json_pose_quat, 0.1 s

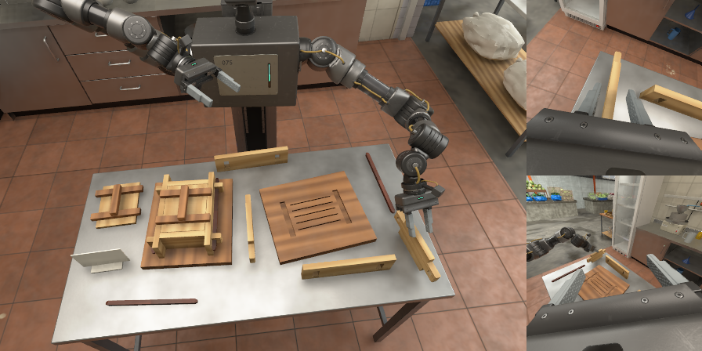R 411 -44 1264, 58 78 -24, 81 -52 28, 110. L 636 530 916, 69 19 -70, 26 -96 0, 45. Base. Camera 1118 91 1849, -60 -3 -80, -1 100 -3
{"right": {"position": [0.411, -0.044, 1.264], "rotation": [0.193, -0.644, -0.452, -0.586], "gripper": 0.110}, "left": {"position": [0.636, 0.530, 0.916], "rotation": [0.051, -0.913, -0.122, -0.385], "gripper": 0.045}, "base": [0.000, 0.000, 0.000]}

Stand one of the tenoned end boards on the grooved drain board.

{"left": {"position": [0.642, 0.532, 0.900]}}
